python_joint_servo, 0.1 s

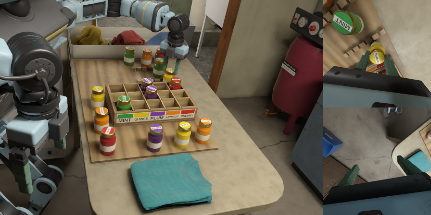R joints 17 123 31 124 124 -83 45, 379 -324 1040, 0 0 -100, 0 100 0, 110. L joints 117 75 -87 93 89 -89 -88, 488 503 865, 0 -1 -100, 96 -27 0, 42. Torso joints 354. Base. Camera 625 -697 1470, -10 83 -55, 97 21 13
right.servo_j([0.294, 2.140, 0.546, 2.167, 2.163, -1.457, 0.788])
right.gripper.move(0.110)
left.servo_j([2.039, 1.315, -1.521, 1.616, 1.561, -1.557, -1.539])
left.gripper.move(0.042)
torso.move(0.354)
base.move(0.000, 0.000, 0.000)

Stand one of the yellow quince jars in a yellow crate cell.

right.servo_j([0.290, 2.138, 0.543, 2.170, 2.159, -1.453, 0.789])
left.servo_j([2.082, 1.317, -1.516, 1.619, 1.574, -1.602, -1.537])
left.gripper.move(0.034)
torso.move(0.356)
